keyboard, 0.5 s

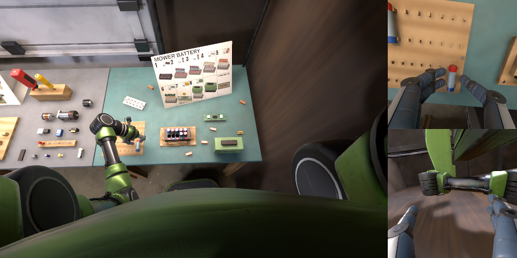R 229 519 -60, 3 -99 -13, 9 13 -99, 126, tips 0 -75 146, 12 74 147, -12 74 147. L -304 887 287, 0 100 0, 100 0 4, 25, tips 0 22 145, 12 -20 147, -12 -20 147. Base. Head -7 68. Camera 1794, 0 93 37, 100 0 0

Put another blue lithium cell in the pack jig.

L> a1 f18 w1 e1 j1
